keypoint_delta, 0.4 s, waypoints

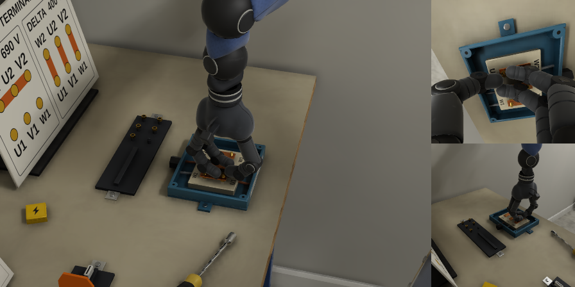R 35 884 1073, 3 100 4, -87 0 50, 0, tips 0 -11 160, 15 13 162, -15 0 157. Base. Camera 1718, 1 60 80, 100 -2 0

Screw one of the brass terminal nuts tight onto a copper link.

R498501500501500499501500500t500512492i500487493m500497498 B500500500
